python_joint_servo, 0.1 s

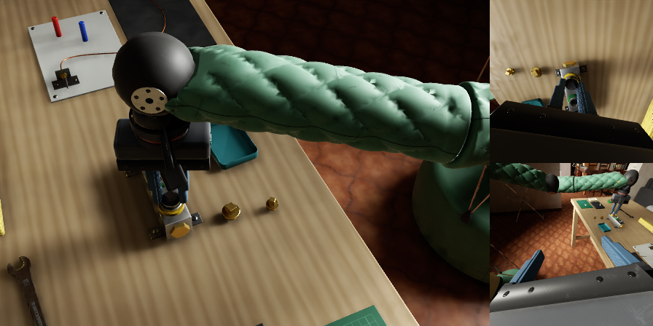R joints 25 35 -6 126 -82 81 -47, 627 -167 260, 10 92 -38, 97 0 26, 110. L joints 67 26 -49 54 -125 100 93, 1031 344 69, 0 0 -100, 97 -23 0, 23. Torso joints 654. Camera 1067 825 693, -18 -62 -76, -97 25 2
right.servo_j([0.434, 0.602, -0.108, 2.202, -1.431, 1.415, -0.815])
right.gripper.move(0.110)
left.servo_j([1.176, 0.459, -0.848, 0.941, -2.183, 1.750, 1.629])
left.gripper.move(0.023)
torso.move(0.654)

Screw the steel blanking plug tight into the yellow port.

right.servo_j([0.433, 0.602, -0.108, 2.202, -1.432, 1.415, -0.816])
left.servo_j([1.155, 0.440, -0.784, 0.937, -2.242, 1.772, 2.058])
